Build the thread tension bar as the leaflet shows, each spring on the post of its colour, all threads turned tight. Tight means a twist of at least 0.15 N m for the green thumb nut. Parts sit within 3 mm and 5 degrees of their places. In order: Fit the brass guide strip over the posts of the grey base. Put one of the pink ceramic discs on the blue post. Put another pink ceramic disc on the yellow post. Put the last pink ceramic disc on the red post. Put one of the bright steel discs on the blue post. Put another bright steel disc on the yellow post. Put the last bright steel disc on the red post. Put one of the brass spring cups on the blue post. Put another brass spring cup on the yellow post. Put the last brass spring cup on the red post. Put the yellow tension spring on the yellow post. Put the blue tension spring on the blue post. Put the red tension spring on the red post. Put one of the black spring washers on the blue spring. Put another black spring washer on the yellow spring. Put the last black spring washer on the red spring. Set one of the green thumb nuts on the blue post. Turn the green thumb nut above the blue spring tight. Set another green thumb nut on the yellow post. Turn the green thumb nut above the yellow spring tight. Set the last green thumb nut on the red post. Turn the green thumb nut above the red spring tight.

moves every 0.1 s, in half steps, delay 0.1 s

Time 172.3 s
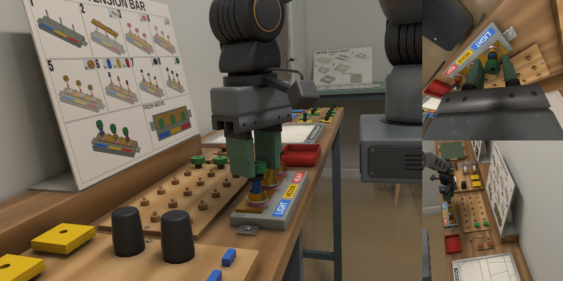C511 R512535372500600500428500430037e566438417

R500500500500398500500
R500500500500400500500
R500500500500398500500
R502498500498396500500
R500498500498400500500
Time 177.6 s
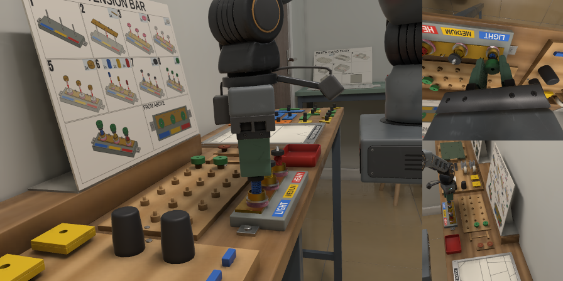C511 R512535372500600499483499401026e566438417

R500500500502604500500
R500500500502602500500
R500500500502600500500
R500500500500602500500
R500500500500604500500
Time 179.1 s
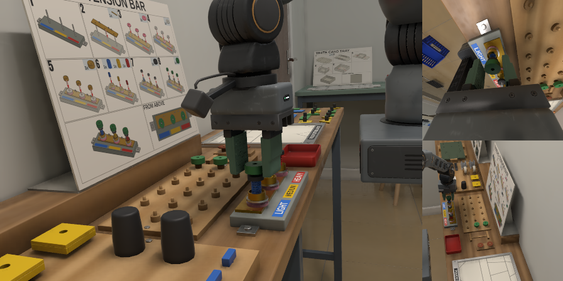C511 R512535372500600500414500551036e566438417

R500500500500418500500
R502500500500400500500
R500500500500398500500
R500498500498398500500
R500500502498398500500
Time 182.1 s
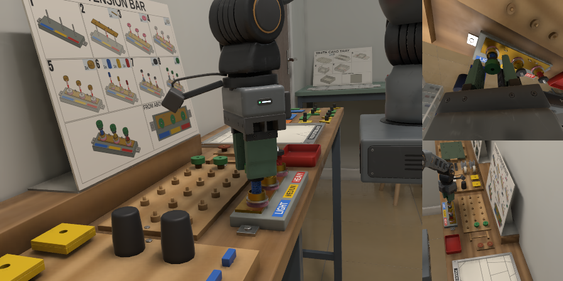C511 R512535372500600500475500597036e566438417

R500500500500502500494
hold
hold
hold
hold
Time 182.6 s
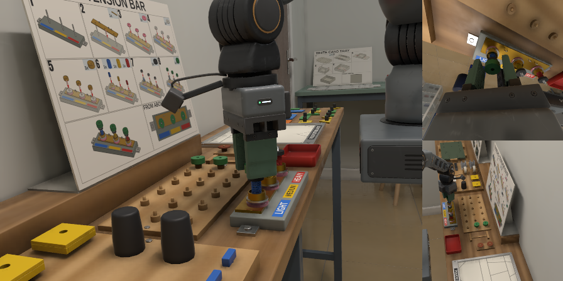C511 R512535372500600500476500597033e566438417

R500500500500500500494
hold
R500500500500500500494
hold
R500500500500500500494
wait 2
R500500500500542500500
R500500500500586500500
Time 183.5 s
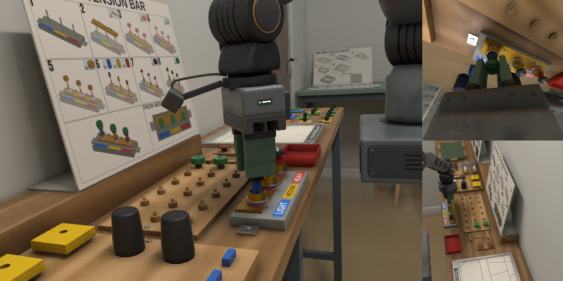C511 R512535372500600500480500598026e566438417

R500500500500602500500
R500500500500602500500
R500500500502604500500
R500500500502602500500
R500500500502600500500
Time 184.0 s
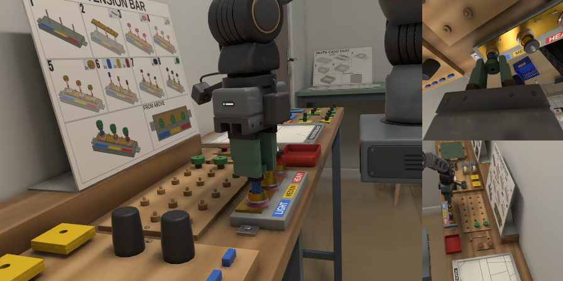C511 R512536372500600500569500572026e566438417

R500500500502602500500
R500500500502604500500
R500500500502602500500
R500500500502600500500
R500500500502604500500
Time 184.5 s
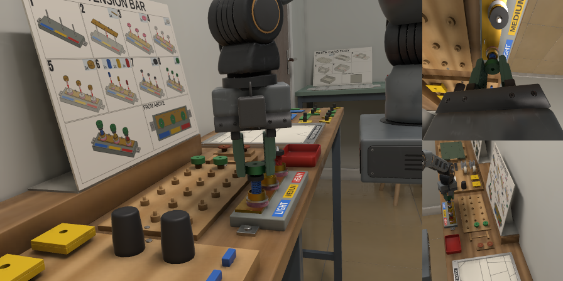C511 R512536372500600500598500483026e566438417

R500500500500602500500
R500500500502602500500
R500500500502604500500
R500500500502604502500
R500500500502602502500
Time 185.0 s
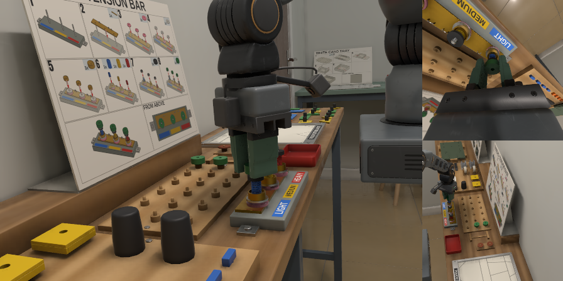C511 R512536372500600500540499408026e566438417

R500500500502602500500
R500500500502602500500
R500500500502602500500
R500500500502602500500
R500500500502604500500
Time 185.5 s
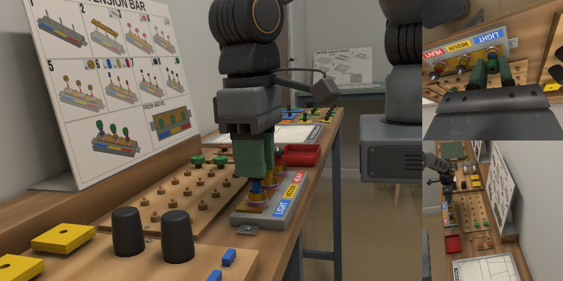C511 R512536372500600500438500421026e566438417

R500500500502604500500
R500500500502602500500
R500500500500602500500
R500500500500602500500
R500500500500602500500
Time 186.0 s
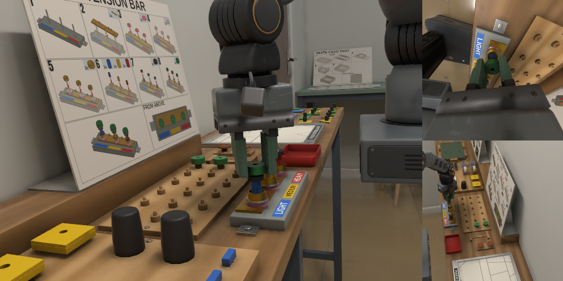C511 R512536372500600500400500498026e566438417

R500500500502596500510
R500500500502558500500
hold
R500500500500502500500
hold
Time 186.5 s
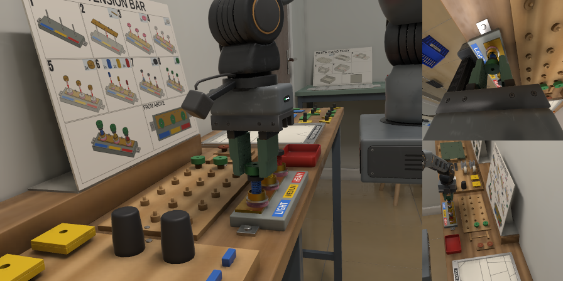C511 R512536372500600500414500551029e566438417

hold
R500498500500492500500
R500498500500456500500
R500500500500418500500
R500500500500402500500
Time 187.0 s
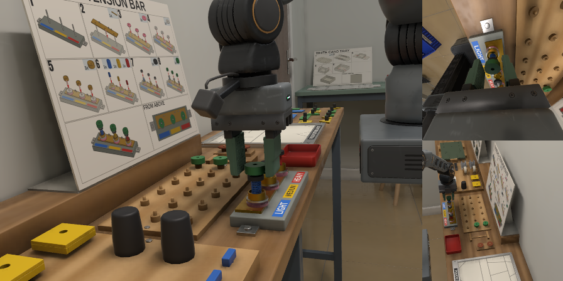C511 R512536372500600500405500530036e566438417

R500500500498398500500
R502500500498398500500
R500500502500400500500
R500500500500398500500
R500500500500396498500
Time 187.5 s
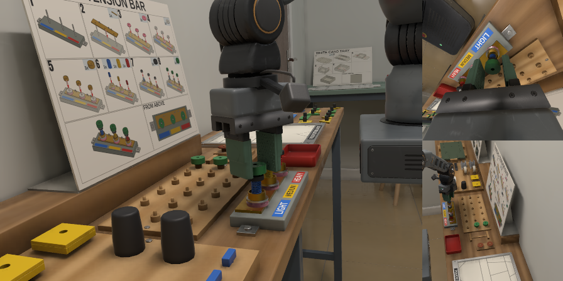C511 R512536372500600500422500438036e566438417

R500500500500400498500
R500500500498400500500
R500500500498398500500
R500498502500396500500
R500500502500398500500
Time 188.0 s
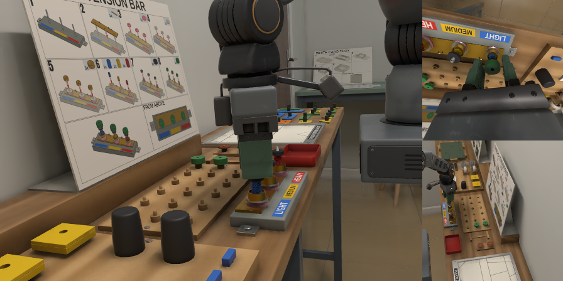C511 R512536372500600500509500400036e566438417

R500500500500400500500
R500500500500400500500
R500500500500398500500
R500500500498398498500
R502500500498396498500
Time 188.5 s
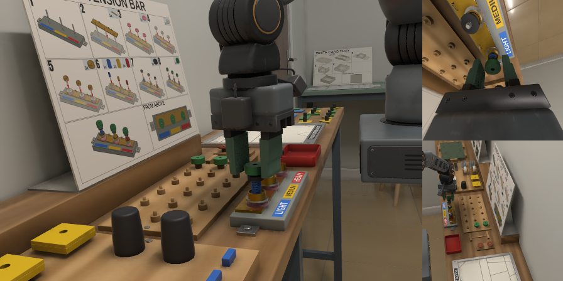C511 R512536372500600500587500451036e566438417

R500500500500398500500
R500498500500400502500
R500500500500398500500
R500500500500398500500
R500500500498398500500
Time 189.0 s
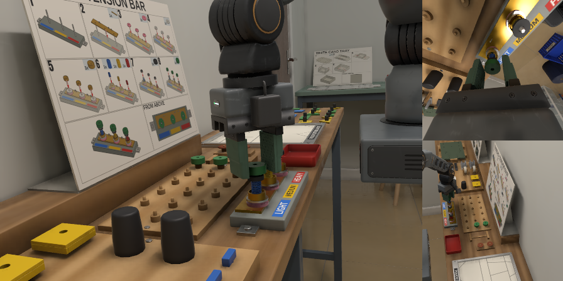C511 R512536372500600500584500554036e566438417

R500500500498398500500
R500500502500400500500
R500500500500398500500
R500500500500396500500
R500500500500406500500
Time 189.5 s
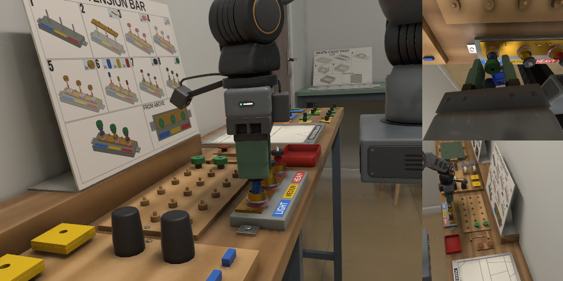C511 R512536372500600500511500599036e566438417

R500500500500442500500
hold
hold
R500498500500500500494
hold
hold
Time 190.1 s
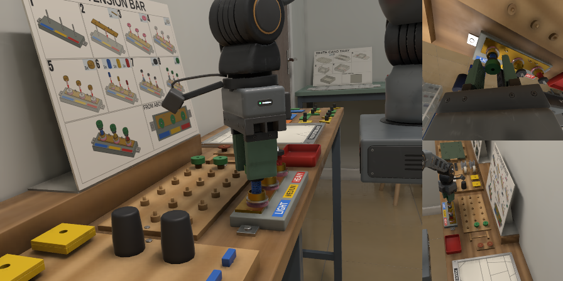C511 R512536372500600500475500597036e566438417

hold
R500500500500500500494
R502500500500500500494
R502500500500500500494
hold
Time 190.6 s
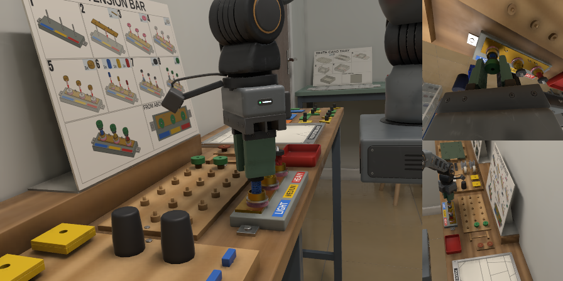C511 R512536372500600500475500597027e566438417

R500500500500500500494
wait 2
R500500500500546500500
R500500500500592500500
R502500500500606500500
R502500500500606500500
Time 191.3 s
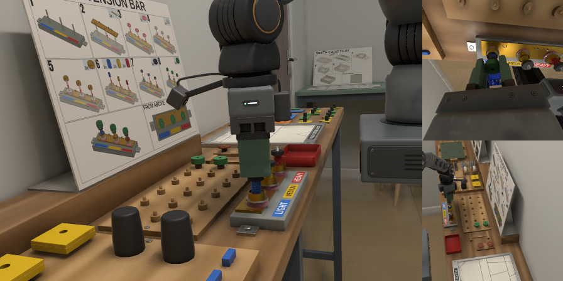C511 R512536372500600500520500598026e566438417

R502500500500606500500
R500500500500608500500
R500500500502606500500
R500500500502606500500
R500500500502606500500
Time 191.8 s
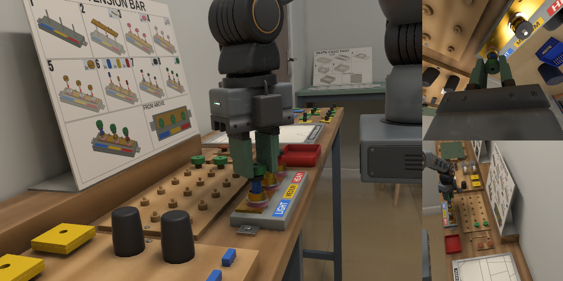C511 R512536372500600500594500534026e566438417

R500500500500606500500
R500500500500606500500
R500500500502608500500
R500500500502608500500
R500500500502606500500
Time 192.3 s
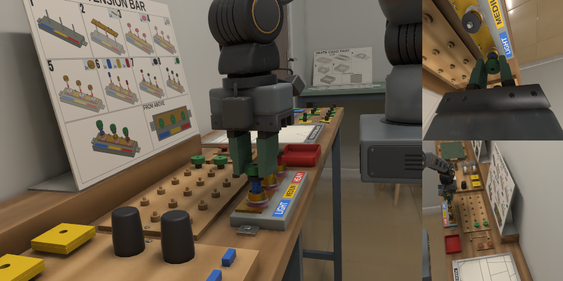C511 R512536372500600500571500430026e566438417

R500500500502608500500
R500500500502608500500
R500500500502606500500
R500500500502606500500
R500500500502606500500
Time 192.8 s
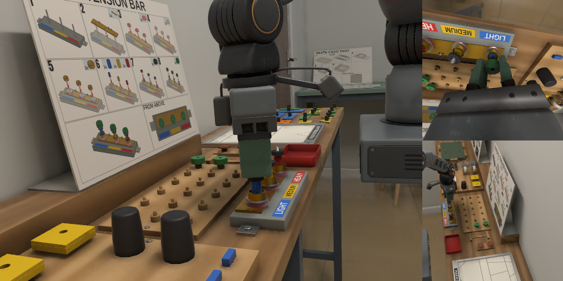C511 R512536372500600499486499401026e566438417

R500500500502608500500
R500500500502610500500
R500500500502608500500
R500500500502608500500
R500500500500608500500
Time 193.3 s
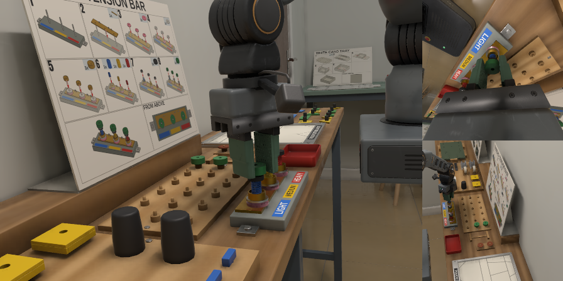C511 R512536372500600500409500460026e566438417

R500500500500610500500
R500500500500602500500
R500500502500564500494
R502500502500524500500
R502500500500506500494
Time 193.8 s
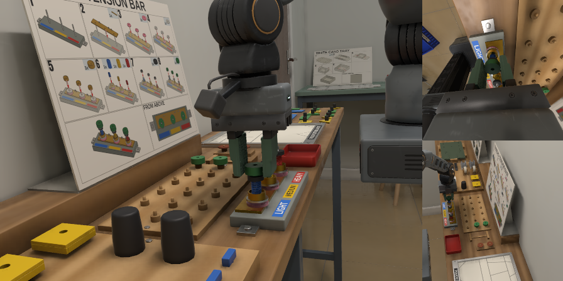C511 R512536372500600500407500536028e566438417

hold
hold
R500500500
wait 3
R500500500500500500510
R500500500500500500508
hold
hold
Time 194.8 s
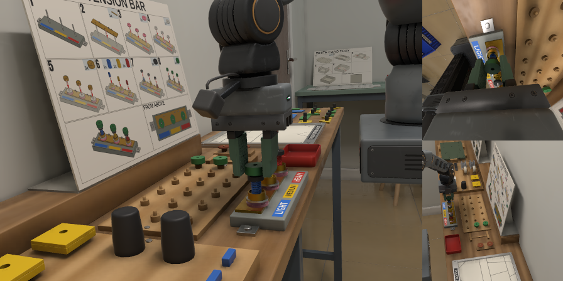C511 R512536372500600500407500537033e566438417

hold
hold
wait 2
R500486500
R500474502500498500500
R497476514500488500500
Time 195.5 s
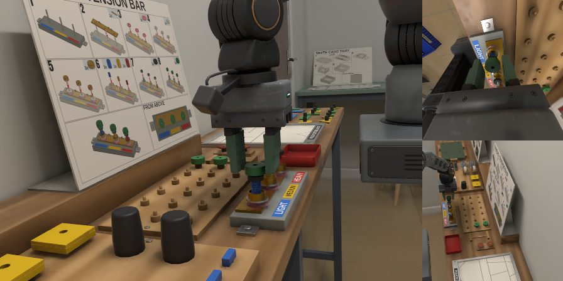C511 R512534372500600500407500537036e566437417

R494486529500474500500
R491496549500458500500
R488504563500444500500
R486510573500436500500
R486512577500432500500
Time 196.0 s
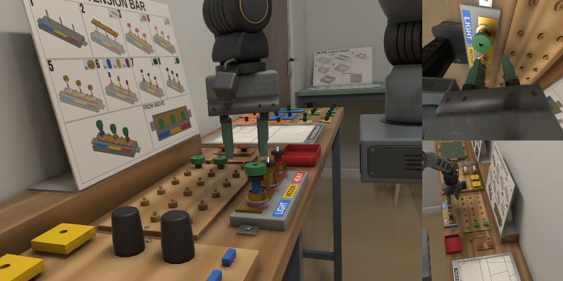C511 R510532384500600500400500500036e567434423

R488514577500432500500
R488514577500430500500
R486514577500430500500
R485516579500430500500
R485516579500430500500
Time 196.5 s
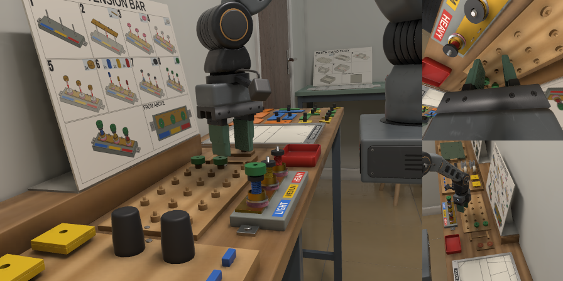C511 R505537408500600499425499433036e565432433

R485514579500430500500
R486514575500432500500
R487514569502436500500
R490512555502448500500
R492508541500462500500
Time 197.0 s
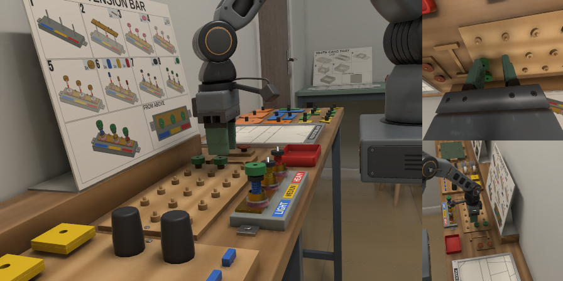C511 R501540428500600500477500403036e561433441

R495504526500476500500
R497502514500488500500
R499500506500496500500
hold
hold
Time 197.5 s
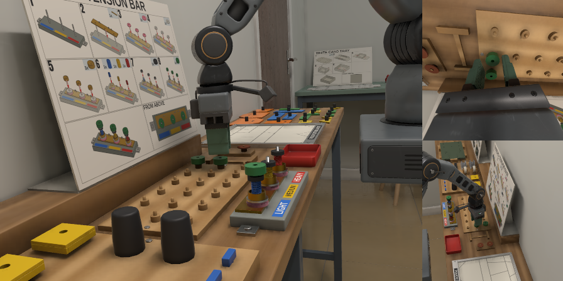C511 R501541432500600500489500401036e561433443

hold
R500516500
R500530500500498500500
R500530500
R500518500
R502508500
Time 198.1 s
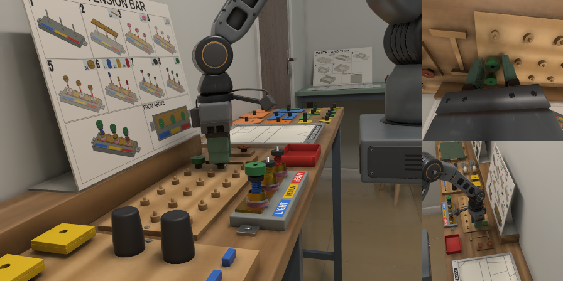C511 R500546432500600500489500401036e558435442

hold
hold
R500500500500500500494
hold
hold
hold
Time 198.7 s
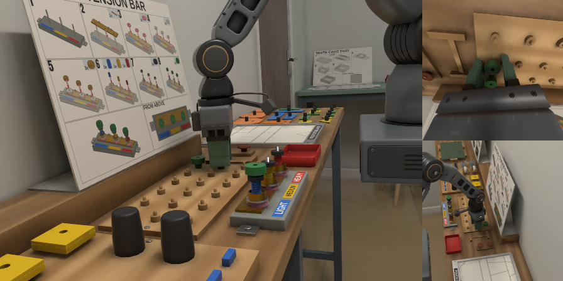C511 R501547432500600500489500401031e557435442

R500500500500500500494
hold
R500500500500500500494
hold
R500500502500500500494
hold
R500500500
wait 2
R500482500
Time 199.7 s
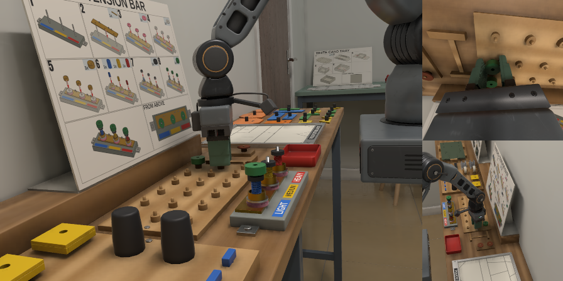C511 R501547432500600500489500401027e557436442

R501464496500494500500
R507452485500472500500
R511450474500450500500
R513462466500438500500
R516472460500430500500
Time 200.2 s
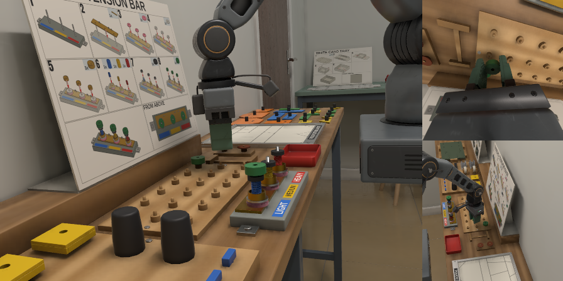C511 R502537429500600500510500400027e563431442

R516482460500428500500
R516488460500426500500
R516492460498426500500
R516492460498428500500
R515494462500428500500
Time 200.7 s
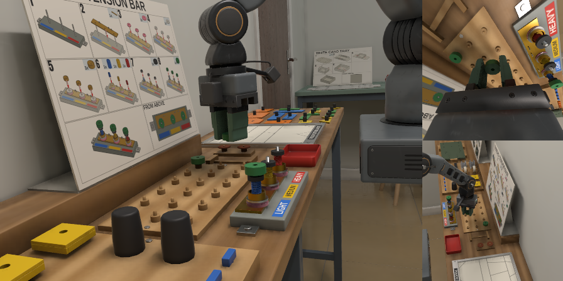C511 R506532417500600500572500430027e568429438

R515498462500426500500
R518500461500426498500
R518498461500428498500
R516498460498428500500
R516500460498428500500
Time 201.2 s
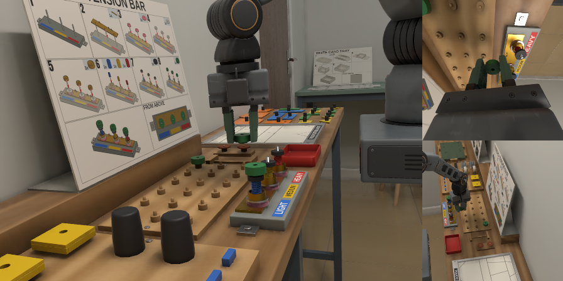C511 R511532406500600501600500494027e570428434

R516500460498426500500
R516500460500428500500
R515500462500428500500
R515500462498430500500
R514500466498436500500
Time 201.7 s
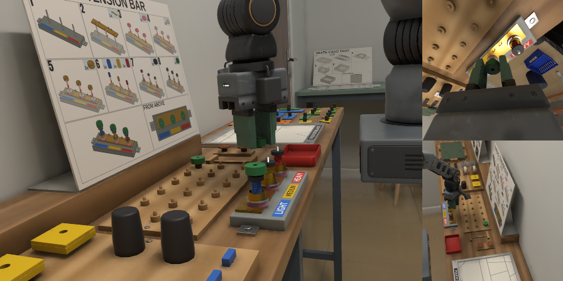C511 R516532395500600501580500560027e572429429

R511500474500448500500
R507500483500466500500
R504500491500482500500
hold
R500500498
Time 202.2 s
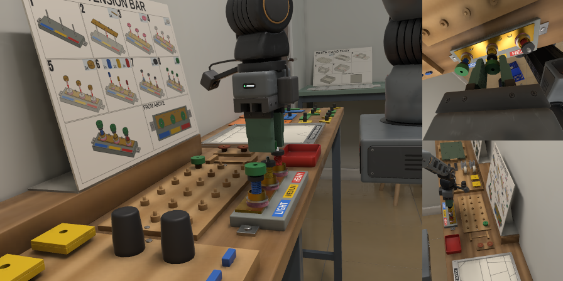C511 R518532389500600500548500588027e573429427

hold
hold
R500508502
R500516502
R500516502
R500510500
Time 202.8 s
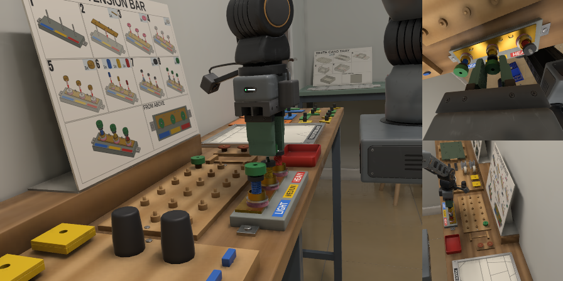C511 R518534389500600500548500588027e571430426

R500506500
hold
hold
R500502500500544500500
R500502500500588500504
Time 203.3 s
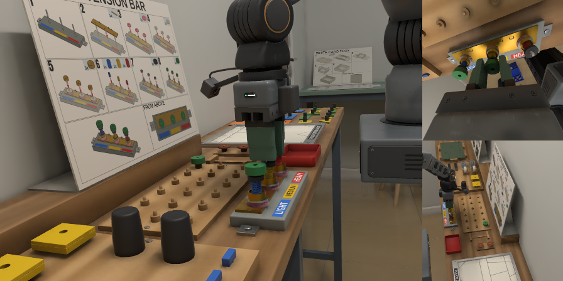C511 R518535389500600500548500588026e571430425

R500502500500604500500
R500502502500606500500
R500502502500606500500
R500502500502608500500
R500502500502606500500
